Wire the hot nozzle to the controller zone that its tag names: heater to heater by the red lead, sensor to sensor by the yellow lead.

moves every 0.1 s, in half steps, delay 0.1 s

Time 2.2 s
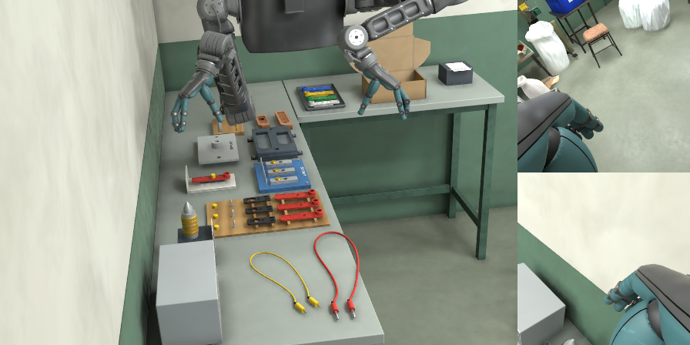C525 R453668702515593468414496448096t515488623i521606624m504606625r487607622e474692791 L576677721488599492403490523096t515512623i521394624m504394625r487393622e635603770

hold
R500496500 L500496500
R500486500e500486500 L500486500e500486500
R500472500e500472502 L500472500e500472500
R500460500e500460502 L500460500e500460500
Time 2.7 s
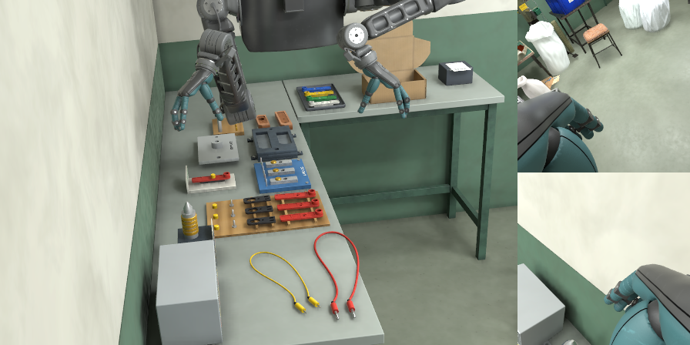C525 R453666702515593468414496448096t515488623i521606624m504606625r487607622e474691790 L576675721488599492403490523096t515512623i521394624m504394625r487393622e635602770

R500452500e501456496 L500452500e500456500
R500446500e501452490 L500446500e501452502
R500452498e500456494 L500450500e500454502
R500458500e500458498 L500458500e500458500
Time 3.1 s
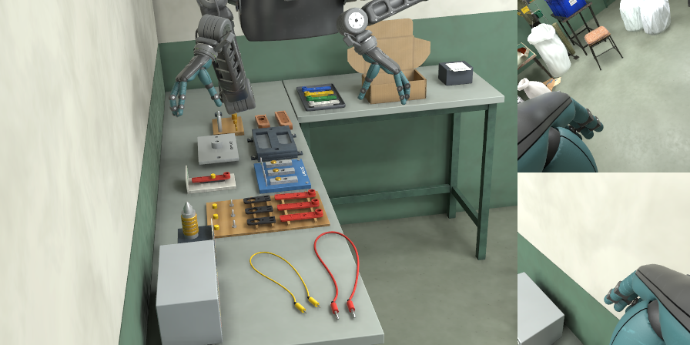C525 R453655702516593467414496448096t515488623i521606624m504606625r487607622e474682789 L576665721488599492403490523096t515512623i521394624m504394625r487393622e636593770

R500462500e500460502 L500464500e500462500
R500462500e500460502 L500462500e500460500
R500460500e500460502 L500460500e500460500
R500460500e501458502 L500458500e500458500
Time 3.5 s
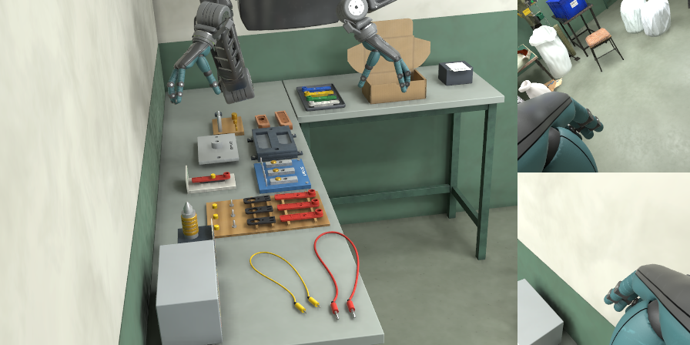C525 R453647702515593468414496448096t515488623i521606624m504606625r487607622e474673789 L576656721488599492403490523096t515512623i521394624m504394625r487393622e636584770

R500458500e500456500 L500458500e500458500
R500458500e500458500 L500458500e500458500
R500458500e500458500 L500458500e500458500
R500458500e500458502 L500458500e500458500
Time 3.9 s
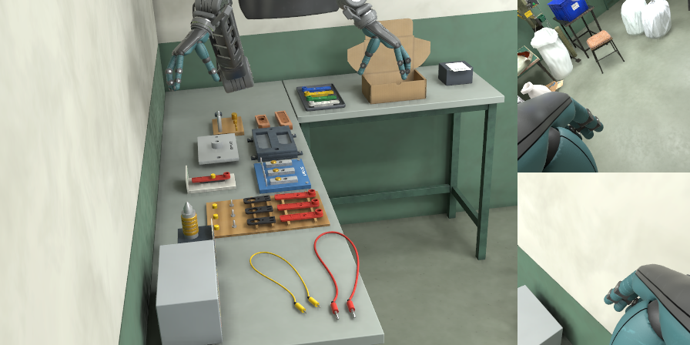C525 R453638702515593468414496448096t515488623i521606624m504606625r487607622e474664789 L576647721488599492403490523096t515512623i521394624m504394625r487393622e636575770

R500462500e500458506 L500462500e499458498
R500472500e499464510 L500472500e499464498
R500486500e500480508 L500486500e499480498
hold
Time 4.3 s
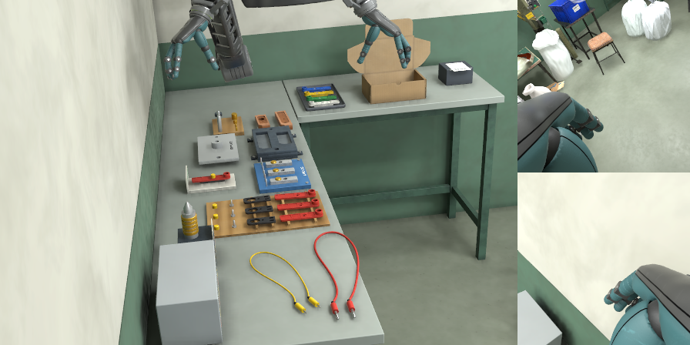C525 R453631702516593468414496448096t515488623i521606624m504606625r487607622e474656790 L576640721487599492403490523096t515512623i521394624m504394625r487393622e635566770

hold
hold
R500498500
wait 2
Ri501500500r500489501
Ri502500500m501500500r500458494
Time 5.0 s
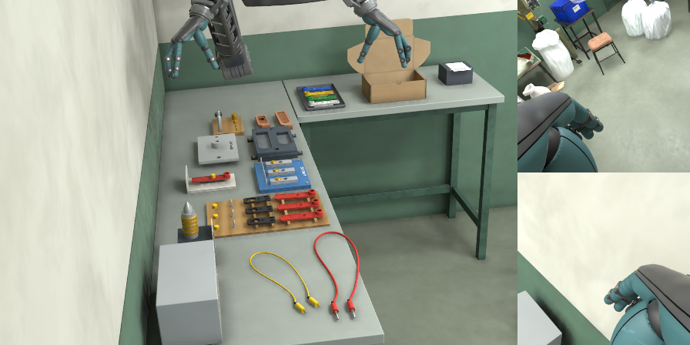C525 R453631702515593468414496448096t515488623i521606624m504606625r487607622e474655791 L576640721488599492403490523096t515512623i521394624m504394625r487393622e635566770

Ri502500500m502500500r502437467
Rm502500500r503450448
hold
Rr501496479
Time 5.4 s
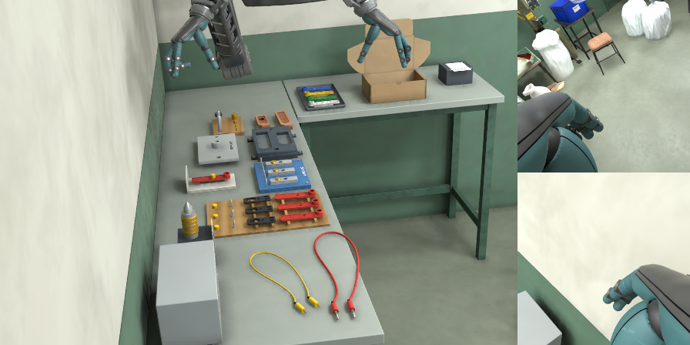C525 R453631702515593468414496448096t515488623i523605624m506606625r489543591e474655791 L576640721488599492403490523096t515512623i521394624m504394625r487393622e635566770

Rr500499493
Rt500501500i501499500m500499500r500500495
R506508508t500512501i500485501m500488500e491506510 L498500501
R516518519i500485501r500501498e476514529 L495500505
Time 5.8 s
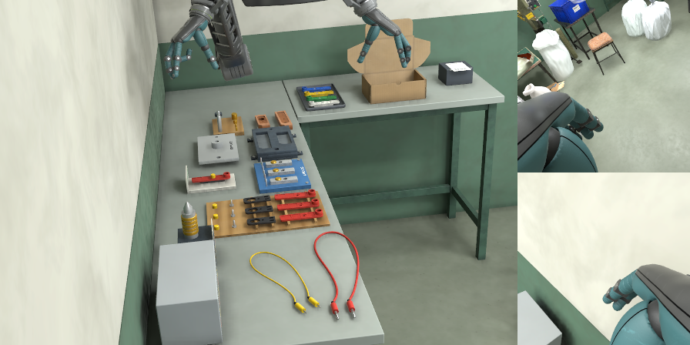C525 R453631702515593468414496448096t515488623i523605624m506606625r490539569e474655791 L576640721488599492403490523096t515512623i521394624m504394625r487393622e635566770

R528536534t500514501i500487500m500488500e456524553 L490500514
R539552549t500512500i500489500m500488500e436528572 L485500519
R549564560t500513500i500488500m500488500e447526588 L480500524
R551564560t500513500i500488500m500488500e453518587 L474500528
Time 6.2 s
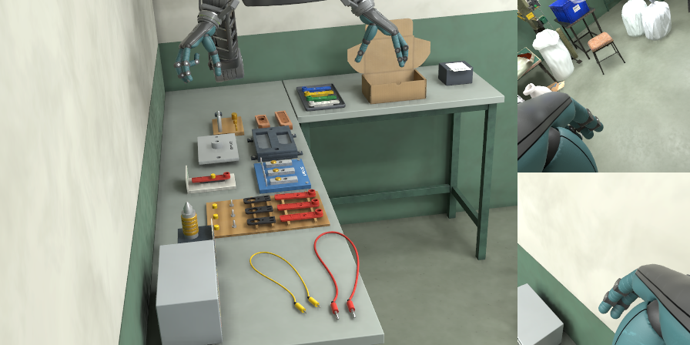C525 R458638708515593467414496448070t515504625i523587625m506591625r490540566e465659801 L574640724488599492403490523096t515512623i521394624m504394625r487393622e635566769

R553564559t500512500i500488500m500488500e460510585 L473500534
R549564558t500510500i500488500m500488500e453504579 L470500536
R551566560t500509500i500495500m500488500e456500574 L470500536
R551566560t500508500i500495500m500495500e473496574 L470500536
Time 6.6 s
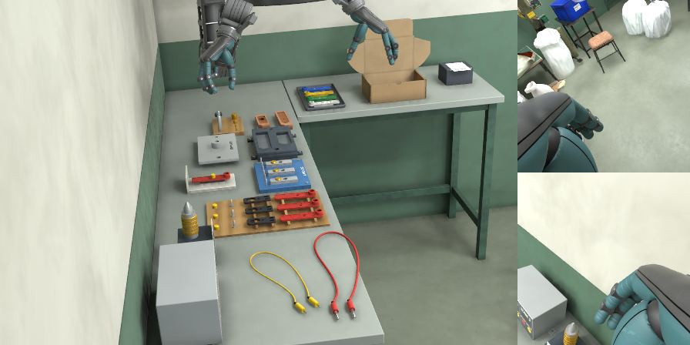C525 R469652721515593467414496448039t515519624i523571625m506575625r490540566e456662819 L569640730488599492403490523096t515512623i521394624m504394625r487393622e632565767

R551564560500500500500t500503500i500498500m500496500e468492562 L470500536
R551564558i500499500e462490552 L470500536e477490486
R549564558t501509498i500495499m500493498r500500499e475488551 L468500535e470476486
R553566561t500502500i500499500m500499500r500499500e492488554 L472498536e470474488
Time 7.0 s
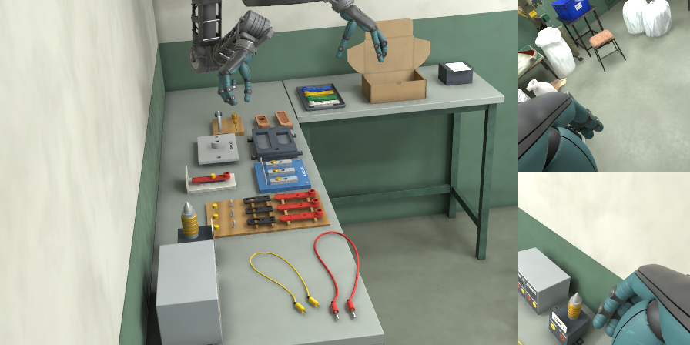C525 R480666734515593467414496449027t515525625i523567625m506568626r490540566e448660833 L562640738488599492403490523096t515512623i521394624m504394625r487393622e628565764

R553566561r500500501 L473498534e472486487
R549564560r500500501 L471500534e470486486
R551564558i500501500e487490526 L474500530e469478490
R551564558e481494512 L479500526e473476493
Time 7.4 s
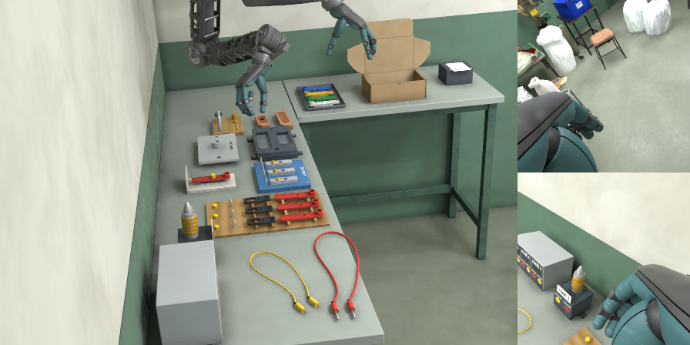C525 R491679747515593467414496449023t515528624i523566625m506566625r490540566e447658843 L556640746488599492403490523096t515512623i521394624m504394625r487393622e621561761

R541554550e491496510 L485500519e481486495
R531542539 L491500512e491494496
R519524523 L494500507e497498497
R508510508 Le498498500
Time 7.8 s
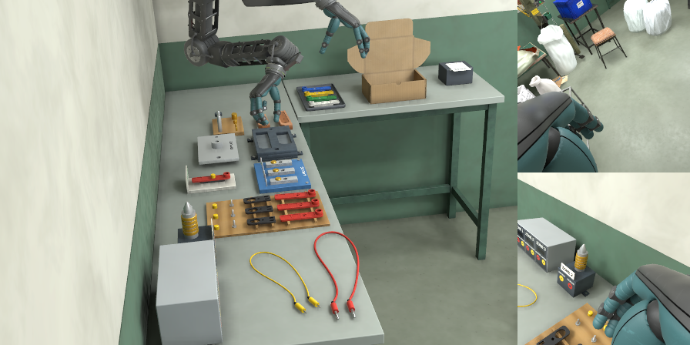C525 R500691758515593467414496449024t515527625i523566625m506567625r490540566e445657846 L553640750488599492403490523096t515512623i521394624m504394625r487393622e616557760

hold
L500500500
hold
hold
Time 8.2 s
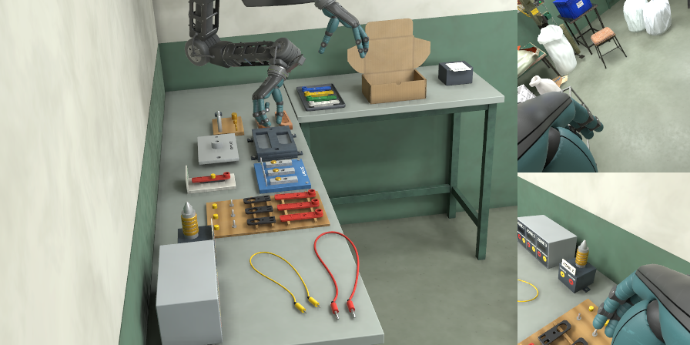C525 R501692759516593468414496449024t515527625i523566625m506567625r490540566e446657847 L552640750488599492403490523096t515512623i521394624m504394625r487393622e616557760

hold
B502500498
B505500495
B509500492
R500500500 B512500489
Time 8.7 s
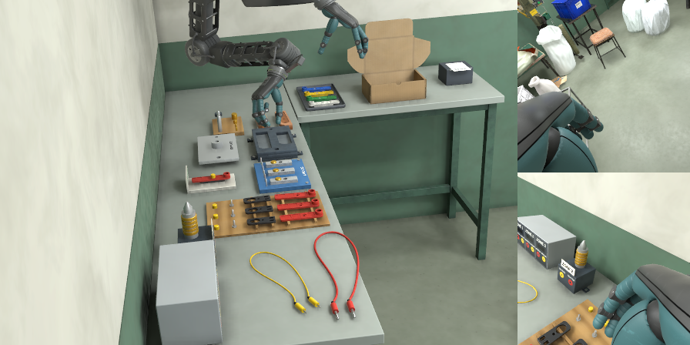C525 R500692758515593467414497449024t515527625i523566625m506567625r490540566e446657846 L551640749488599492403490524096t515512623i521394624m504394625r487393622e615557758

B516501486
B519501483
B523501480
B527501477
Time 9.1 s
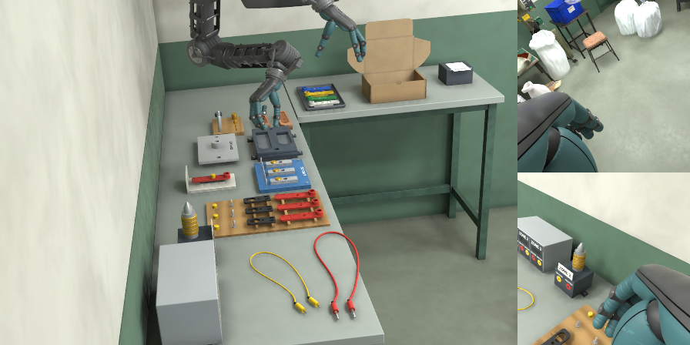C525 R498692752514593467412497453024t515527625i523566625m506567625r490540566e447657843 L548640740488599493405490528096t515512623i521394624m504394625r487393622e613557748

B530502474
B534503471
B537504468
B541506466
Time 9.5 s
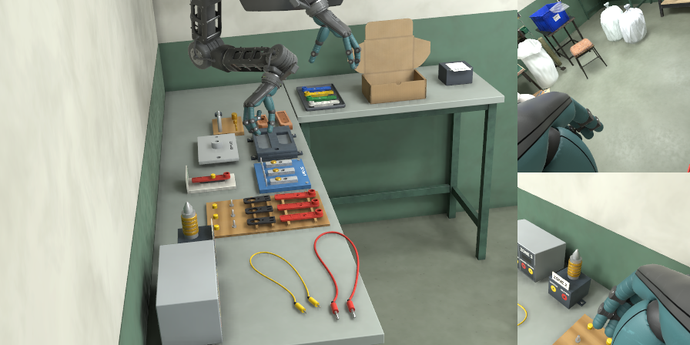C525 R494692742512593466409497459024t515527625i523566625m506567625r490540566e449657836 L543640727487599494407490535096t515512623i521394624m504394625r487393622e608557729

B544508464
B548509461
B551510459
B554513457
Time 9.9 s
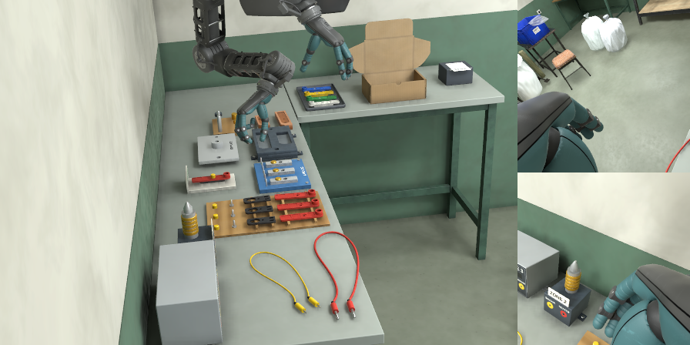C525 R487692725507593465404497471024t515527625i523566625m506567625r490540566e454657825 L534640704487599495412490546096t515512623i521394624m504394625r487393622e600557702

B556516455
B558519453
B561521452
B563524451
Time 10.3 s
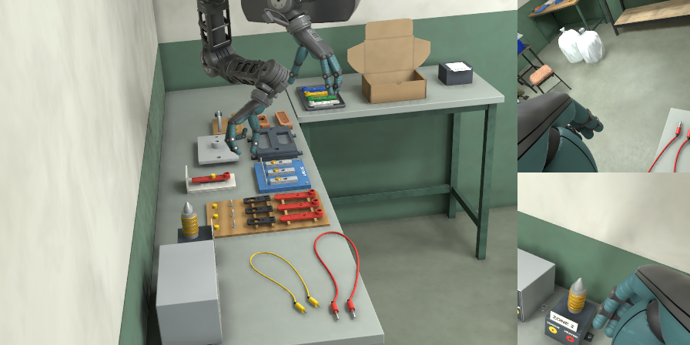C525 R480692705503593464401497484024t515527625i523566625m506567625r490540566e460657810 L524640678486599497419490558096t515512623i521394624m504394625r487393622e589557668

B564528449
B564531448
B565534447
B565538446
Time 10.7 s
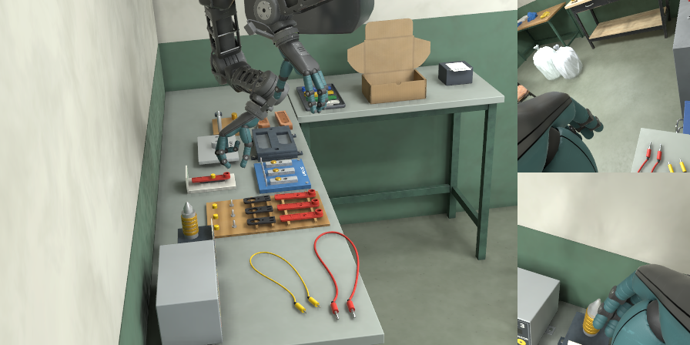C525 R474692683497593464400497499024t515527625i523566625m506567625r490540566e469657790 L513640650486599499428490569096t515512623i521394624m504394625r487393622e575557630

B565541445
B564544445
B562547445
B559549445
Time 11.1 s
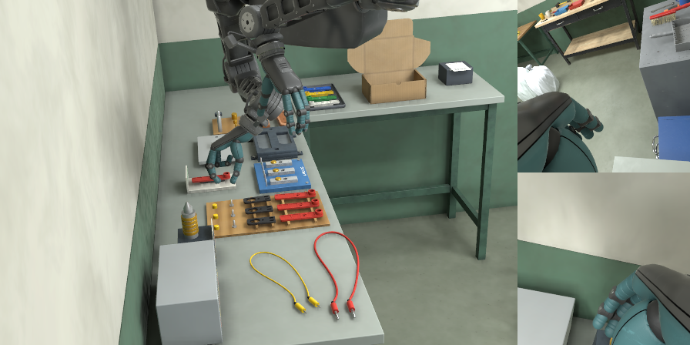C525 R469692663492593465401497513024t515527625i523566625m506567625r490540566e480657766 L503640624486599501439490579096t515512623i521394624m504394625r487393622e559557592

B557551445
B555553446
B552554446
B548555447
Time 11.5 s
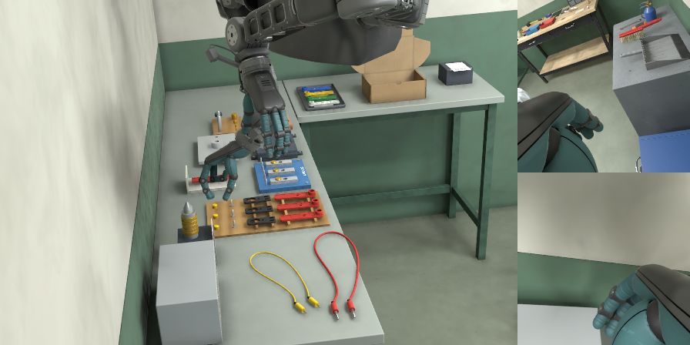C525 R465692641487593467404497529024t515527625i523566625m506567625r490540566e493657741 L493640597486599504453490588096t515512623i521394624m504394625r487393622e542557556

L500500502502500500500 B544556448
B541556449
B539555450
B535554451
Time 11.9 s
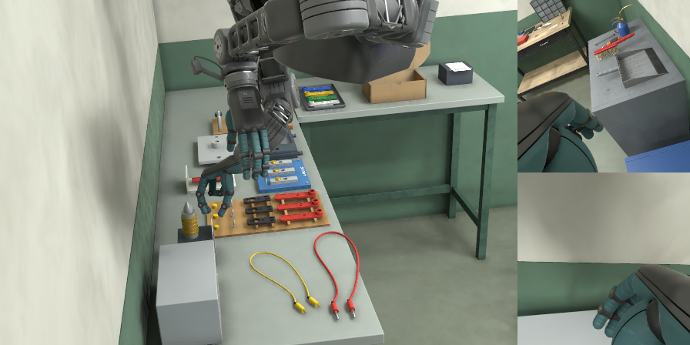C525 R463692619481593469411497545024t515527625i523566625m506567625r490540566e506657716 L483640571487599507468490594096t515512623i521394624m504394625r487393622e527557526

B530553453
B527551455
B525549457
B521547458
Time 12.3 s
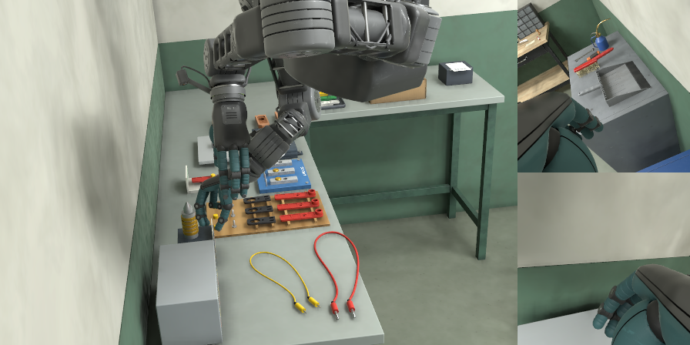C525 R463692604477593472418497557024t515527625i523566625m506567625r490540566e519657694 L475640554488599508482490598096t515512623i521394624m504394625r487393622e512557502

B518544461
B516541463
B513538466
B511536468
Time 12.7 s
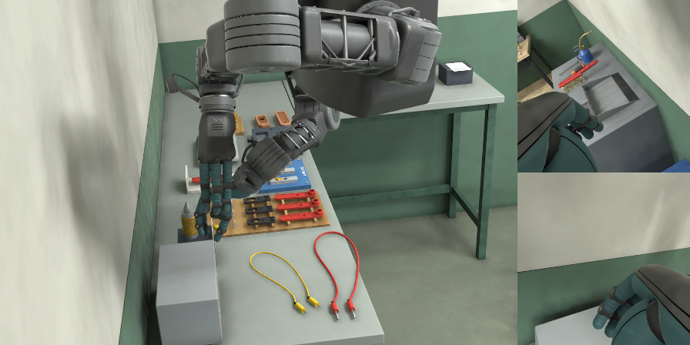C525 R463692593474593475425497566024t515527625i523566625m506567625r490540566e529657675 L470640542489599510493490599096t515512623i521394624m504394625r487393622e500557485

B509532471
B508529473
B506525476
B505522479
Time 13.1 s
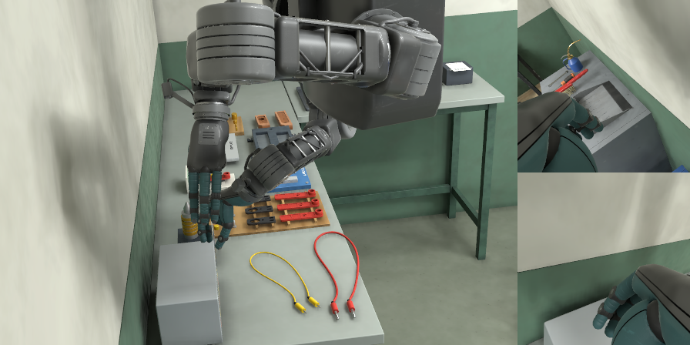C525 R464692587472593477431497572024t515527625i523566625m506567625r490540566e537657661 L467640535490599510501490599096t515512623i521394624m504394625r487393622e491557475

B504519483
B503516486
B502512489
B501509491
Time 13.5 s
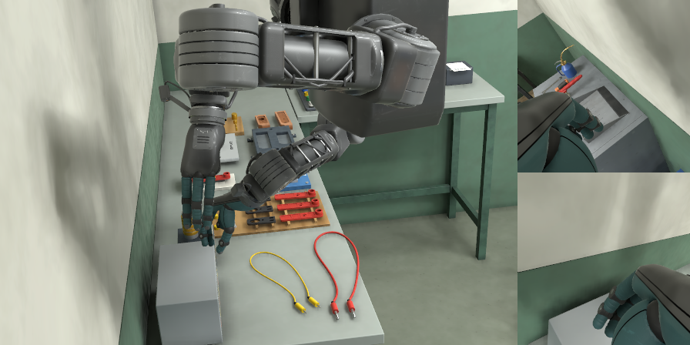C525 R465692582471593479435497576024t515527625i523566625m506567625r490540566e542657653 L465640531491599511507490599096t515512623i521394624m504394625r487393622e486557469

B501505495
hold
hold
hold
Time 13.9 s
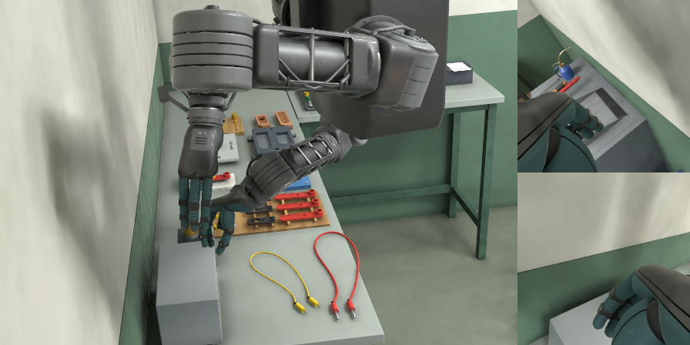C525 R465692582470593480436496577024t515527625i523566625m506567625r490540566e544657650 L465640530491599511508490599096t515512623i521394624m504394625r487393622e485557468

hold
hold
R516504508502494499500
R536508520504486499500
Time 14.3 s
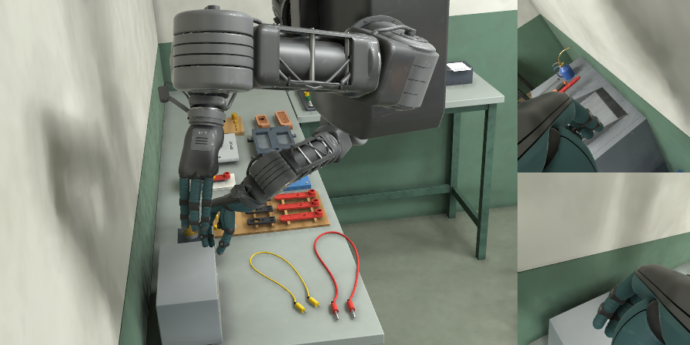C525 R465692582471593480436497577024t515527625i523566625m506567625r490540566e544657650 L465640530491599511508490599096t515512623i521394624m504394625r487393622e485557468

R560514532507478498500
R576522540509472498500
R584528544508468500500e514448600
R586532545508468502500e502444598
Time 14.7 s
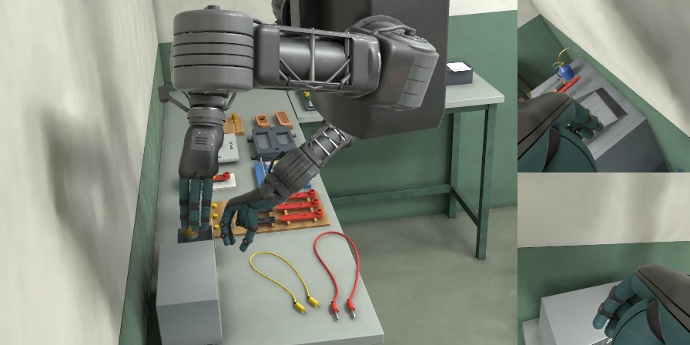C525 R477695588475595480425494566024t515527625i523566625m506567625r490540566e548651663 L465640530491599511508489599096t515512623i521394624m504394625r487393622e485557468

R584536544508468502500e496444588
R584538544508468502500
R582540544505468503500
R580542543503466503500
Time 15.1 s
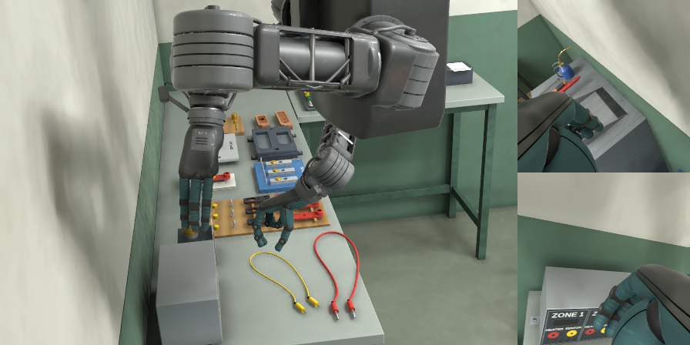C525 R495703597478595480412489546024t515527625i523566625m506567625r490540566e548639682 L465640530491599511508489599096t515512623i521394624m504394625r487393622e485557468

R580544543504466501500
R580544543504468501500
R580544541502468500500e477470535
R578544543500466498500
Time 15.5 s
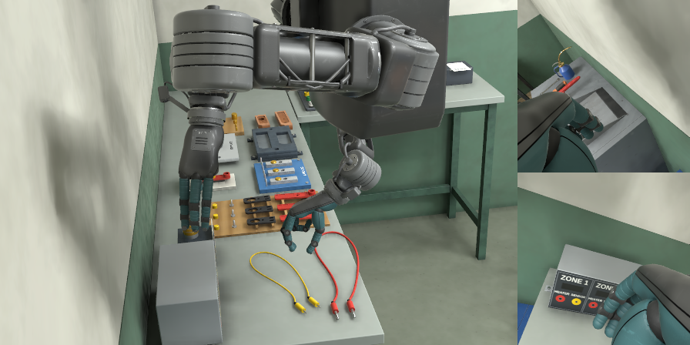C525 R513712606481596478404486523024t515527625i523566625m506567625r490540566e545629693 L465640530491599511508489599096t515512623i521394624m504394625r487393622e485557468

R572544543500466494500
R571542539501468490500
R556534531502476490500
R540524521501482494500
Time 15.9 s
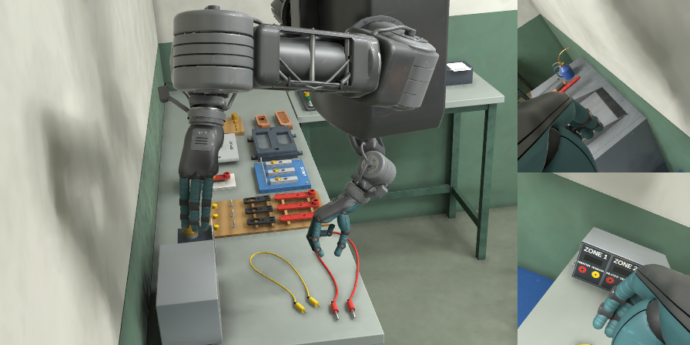C525 R529721615490596474401490499024t515527625i523566625m506567625r490540566e540624699 L465640530491599511508489599096t515512623i521394624m504394625r487393622e485557468

R520514509
R505504503
hold
hold
R496514493504500499500
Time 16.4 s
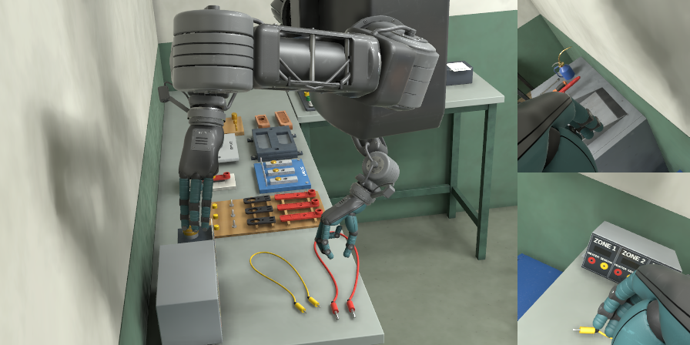C525 R535725618495596474401492491024t515527625i523566625m506567625r490540566e539623700 L465640530491599511508490599096t515512623i521394624m504394625r487393622e485557468

R492532483507500498500
R488552472511500497500
R487568470516500496500
R487576472520502495500
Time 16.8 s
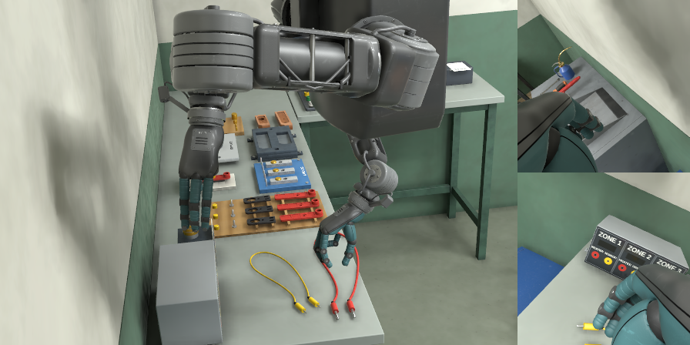C525 R533729616496597477401494491024t515527625i523566625m506567625r490540566e541628696 L465640530491599511508490599096t515512623i521394624m504394625r487393622e485557468

R489576479520502493500
R495562486516500494500
R498544493511500497500
R499522498
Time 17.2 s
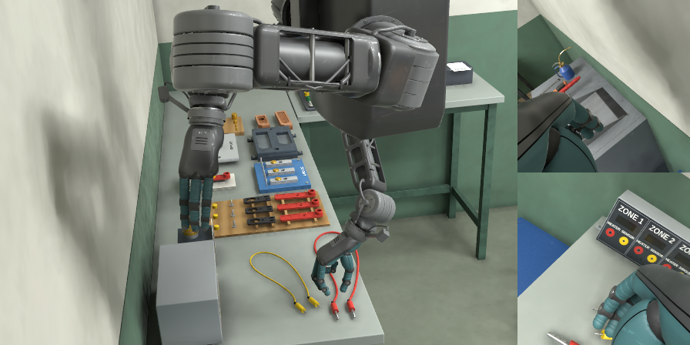C525 R531747610500600492400499491024t515527625i523566625m506567625r490540566e545638685 L465640530491599511508490599096t515512623i521394624m504394625r487393622e485557468

R500508500
hold
hold
R499508496
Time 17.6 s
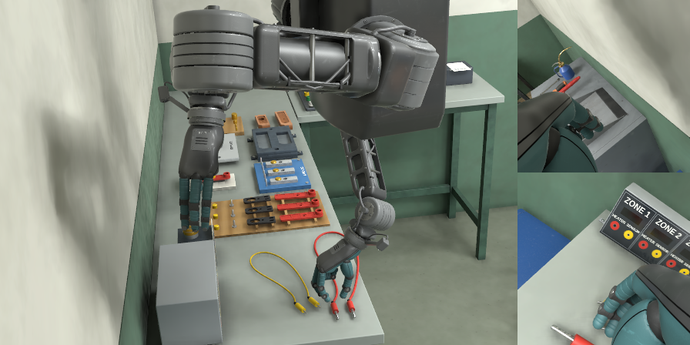C525 R531750610500600494400500491024t515527625i523566625m506567625r490540566e546640682 L465640530491599511508490599096t515512623i521394624m504394625r487393622e485557468

R498520493
R496530493
R497532497
R500524500
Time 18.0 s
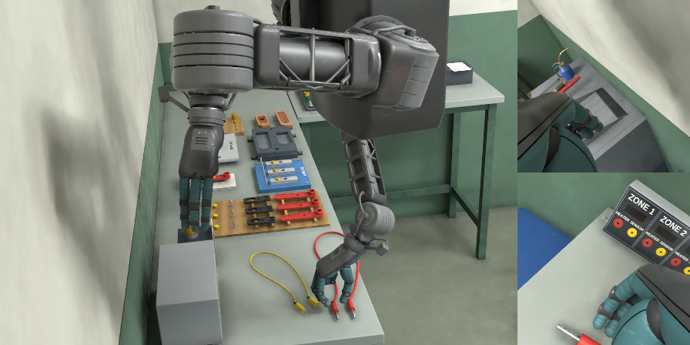C525 R531753609500600494400500491024t515527625i523566625m506567625r490540566e546642680 L465640530491599511508490599096t515512623i521394624m504394625r487393622e485557468

R500514500
R500508500
hold
hold
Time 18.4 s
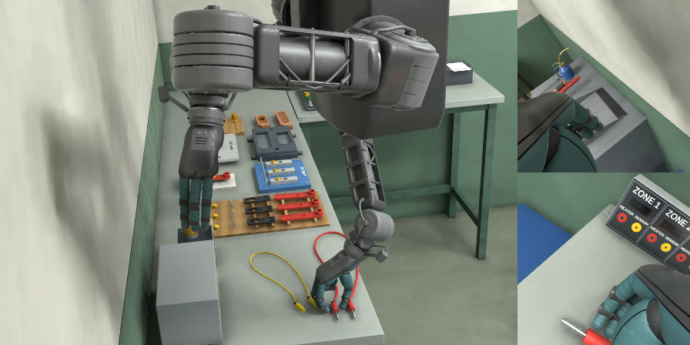C525 R530757609500600494400500491024t515527624i523566625m506566625r490540566e546644678 L465640530491599511508490599096t515512623i521394624m504394625r487393622e485557468

Rt500506500i500495500m500496500
hold
Ri500495500m500496500
R498504500500500500500t500507499i500495500m500496500
Ri500495500m500496500e492504498
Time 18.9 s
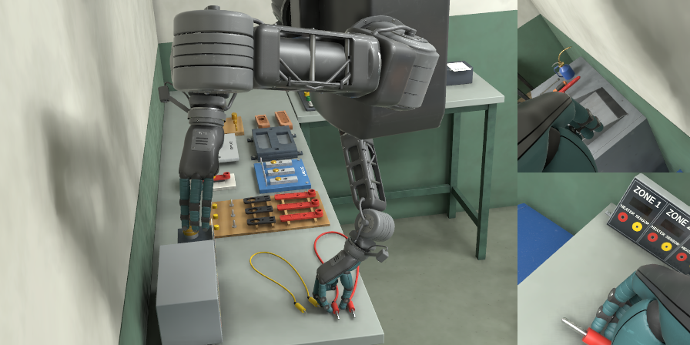C525 R531757609501600494400500491017t515530625i524561625m506562625r490540566e546644678 L465640530491599511508489599096t515512623i521394624m504394625r487393622e485557468

Rt500507499i500495500m500496500
Rt500501500i500499500m500496501
Rt501503499i500498499m501500500
Rt501513496i499494498m500497498r500500498
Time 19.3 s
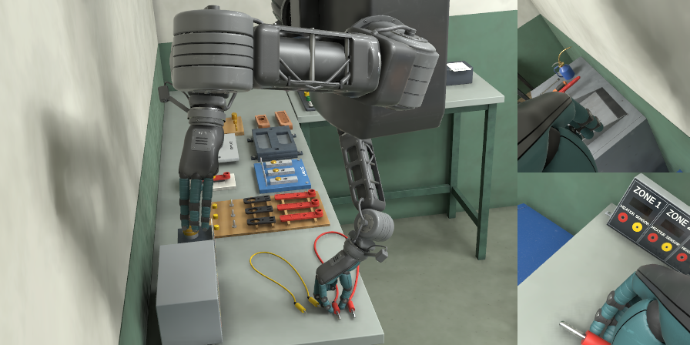C525 R530757609501600494400500491012t515530625i524558626m506558625r490540566e545644678 L465640530491599511508490599096t515512623i521394624m504394625r487393622e485557468

Rt502523492i498490496m500494496r500500497
Rt503528489i497487495m499489495r500500497
Rr500500497
Rr500500497
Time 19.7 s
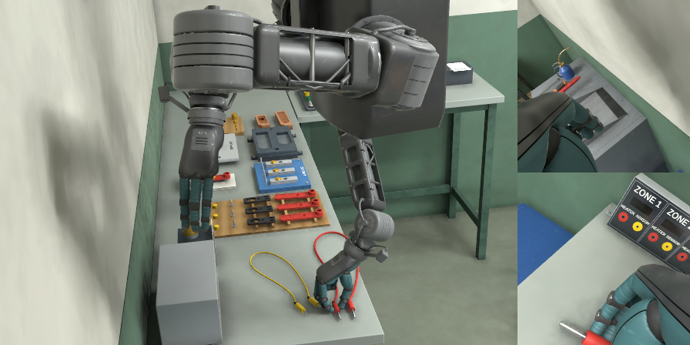C525 R531757609501600494400500491009t514533624i523557625m506558624r490540563e545644678 L465640530491599511508490599096t515512623i521394624m504394625r487393622e485557468

Rr500500497
Rr500500497
Rr500497501
Rr500498502
R498502501r500498502
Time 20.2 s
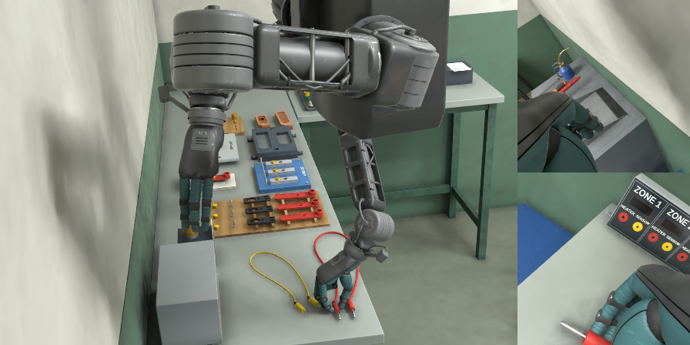C525 R531757609501600494400500491009t514533624i523557625m506558625r490539560e545644678 L465640530491599511508490599096t515512623i521394624m504394625r487393622e485557468

Rr500498502
hold
Rr500498502
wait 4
R498498501
R498492501
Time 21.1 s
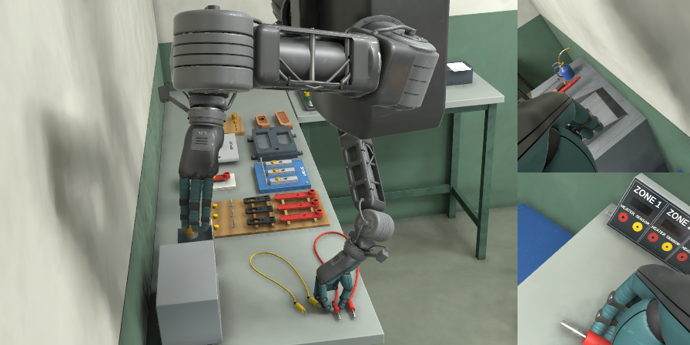C525 R531757609501600494400500491009t514533624i523557625m506558625r490535564e545644678 L465640530491599511508490599096t515512623i521394624m504394625r487393622e485557468

R500482500
R502474500
R500468500
R500468500
